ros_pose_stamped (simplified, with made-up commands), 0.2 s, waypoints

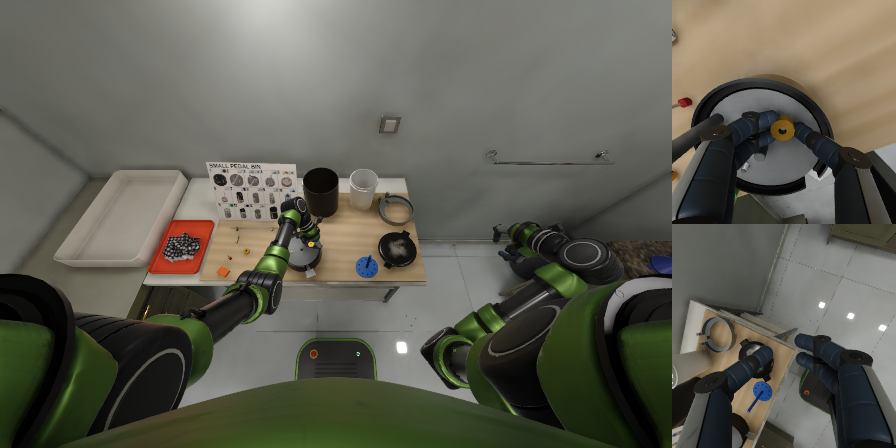R 404 -499 1216, 32 -15 -94, -87 -45 -22, 24, tips 0 -21 145, 12 20 146, -12 20 146. L 555 110 924, 3 5 -100, -59 -81 -6, 15, tips 0 17 144, 12 -15 145, -12 -15 146. Base. Head 0 58. Camera 102 -1 1822, 53 0 -85, 0 -100 0
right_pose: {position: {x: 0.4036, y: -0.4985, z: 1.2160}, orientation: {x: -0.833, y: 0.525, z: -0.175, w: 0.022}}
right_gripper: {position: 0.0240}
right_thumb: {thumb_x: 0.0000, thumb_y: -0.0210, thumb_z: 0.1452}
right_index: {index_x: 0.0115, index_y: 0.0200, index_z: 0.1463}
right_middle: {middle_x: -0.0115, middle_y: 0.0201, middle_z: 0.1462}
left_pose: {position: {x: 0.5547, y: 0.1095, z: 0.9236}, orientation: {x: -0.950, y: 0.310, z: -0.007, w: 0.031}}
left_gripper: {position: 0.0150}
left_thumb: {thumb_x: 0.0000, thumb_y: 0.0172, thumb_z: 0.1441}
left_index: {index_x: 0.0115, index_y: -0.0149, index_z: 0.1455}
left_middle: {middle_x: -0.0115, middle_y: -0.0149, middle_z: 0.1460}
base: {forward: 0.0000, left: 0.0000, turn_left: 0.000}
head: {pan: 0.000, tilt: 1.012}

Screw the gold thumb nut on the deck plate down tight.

right_pose: {position: {x: 0.4039, y: -0.4985, z: 1.2159}, orientation: {x: -0.833, y: 0.525, z: -0.176, w: 0.021}}
right_gripper: {position: 0.0246}
right_thumb: {thumb_x: 0.0000, thumb_y: -0.0212, thumb_z: 0.1450}
right_index: {index_x: 0.0115, index_y: 0.0204, index_z: 0.1462}
right_middle: {middle_x: -0.0115, middle_y: 0.0199, middle_z: 0.1462}
left_pose: {position: {x: 0.5550, y: 0.1095, z: 0.9258}, orientation: {x: -0.816, y: 0.578, z: -0.013, w: 0.022}}
left_gripper: {position: 0.0004}
left_thumb: {thumb_x: 0.0000, thumb_y: -0.0031, thumb_z: 0.1346}
left_index: {index_x: 0.0115, index_y: 0.0005, index_z: 0.1389}
left_middle: {middle_x: -0.0115, middle_y: 0.0027, middle_z: 0.1391}
base: {forward: 0.0000, left: 0.0001, turn_left: 0.000}
